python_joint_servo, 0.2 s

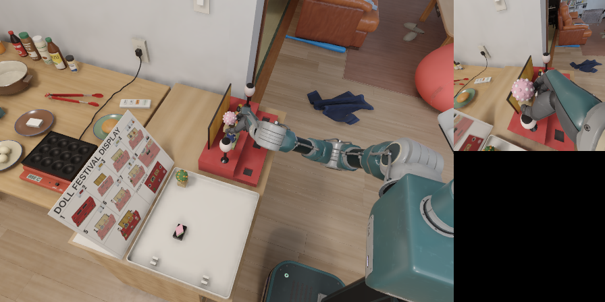R joints 15 35 -12 124 -11 -101 116, 538 -324 251, 71 0 -70, 0 -100 0, 17, tips 15 24 124, 15 68 125, 7 45 62, -11 42 56, -22 42 51. Torso joints 717. Base. Camera 379 319 1004, 15 -57 -81, -95 -31 5
arm.servo_j([0.261, 0.606, -0.205, 2.164, -0.191, -1.766, 2.019])
arm.gripper.move(0.017)
arm.move_thumb(0.015, 0.024, 0.124)
arm.move_index(0.015, 0.068, 0.125)
arm.move_middle(0.007, 0.045, 0.062)
arm.move_ring(-0.011, 0.042, 0.056)
arm.move_little(-0.022, 0.042, 0.051)
torso.move(0.717)
base.move(0.000, 0.000, 0.000)

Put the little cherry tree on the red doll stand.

arm.servo_j([0.101, 0.695, -0.042, 2.168, -0.096, -1.634, 2.024])
arm.gripper.move(0.002)
arm.move_thumb(0.016, 0.041, 0.120)
arm.move_index(0.017, 0.052, 0.121)
arm.move_ring(-0.010, 0.042, 0.056)
